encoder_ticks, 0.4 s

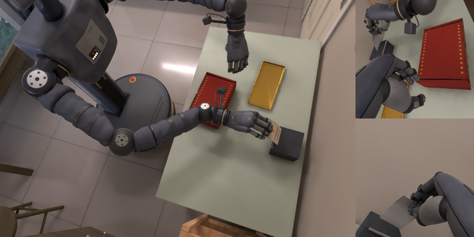R joints 71 17 -92 64 -33 -52 114, 808 -77 154, 86 1 -51, 51 0 86, 0, tips 15 43 122, 21 52 125, 4 53 125, -12 49 121, -28 50 110. L joints 62 32 -45 78 81 -81 -29, 610 142 132, -7 -3 -100, -44 90 0, 27, tips 15 -25 125, 21 -68 125, 4 -68 125, -12 -68 121, -28 -71 109. Torso joints 536. Base. Camera 737 -380 989, -27 26 -93, 92 36 -16
2860,2245,1004,2774,1672,1458,3343,0,15,43,122,21,52,125,4,53,125,-12,49,121,-28,50,110,2750,2406,1538,2939,2969,1125,1716,27,15,-25,125,21,-68,125,4,-68,125,-12,-68,121,-28,-71,109,536,0,0,2048

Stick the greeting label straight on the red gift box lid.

2858,2257,1008,2809,1673,1438,3330,0,17,55,117,20,41,120,4,49,122,-12,49,121,-28,50,110,2750,2407,1538,2940,2969,1125,1717,28,15,-25,124,21,-68,125,4,-68,125,-12,-68,121,-27,-71,109,536,0,0,2048
